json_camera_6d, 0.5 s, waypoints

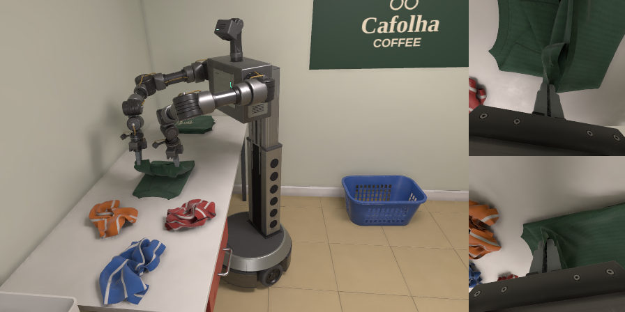R -495 34 1690, 1 96 28, 12 -28 95, 4. L -295 40 1668, 7 78 62, 11 -62 78, 2. Base. Camera 1723, -4 -89 -46
{"right": {"position": [-0.495, 0.034, 1.690], "rotation": [-0.992, -0.025, 0.122, 0.124, -0.282, 0.951], "gripper": 0.004}, "left": {"position": [-0.295, 0.040, 1.668], "rotation": [-0.991, -0.017, 0.132, 0.114, -0.620, 0.776], "gripper": 0.002}, "base": [0.000, 0.000, 0.000]}

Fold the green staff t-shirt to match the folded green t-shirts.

{"right": {"position": [-0.499, 0.092, 1.677], "rotation": [-0.992, -0.071, 0.100, 0.119, -0.342, 0.932], "gripper": 0.000}, "left": {"position": [-0.298, 0.093, 1.661], "rotation": [-0.991, -0.019, 0.131, 0.112, -0.655, 0.748], "gripper": 0.000}, "base": [0.000, 0.000, 0.000]}
